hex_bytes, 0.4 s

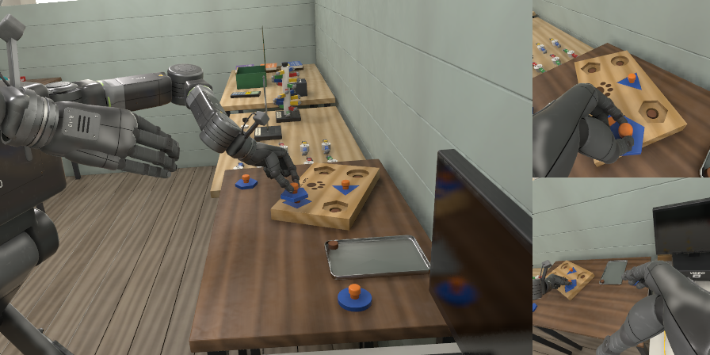R -206 203 635, 4 63 77, 100 2 -7, 96, tips 15 -12 123, 21 106 124, 4 106 125, -13 107 122, -28 104 102. L 29 458 1059, 49 83 -26, -47 0 -88, 7, tips 15 -30 124, 16 -60 125, 7 -44 65, -10 -41 58, -22 -41 52. Camera 1377, -3 38 92, 100 8 0

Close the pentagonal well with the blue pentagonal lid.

80180480380080080000080080080080080080080080080080080080080080080079E35B7CA8DE8226A9FFF8008008008008008008017F37F98027F37F17FC7F47F7
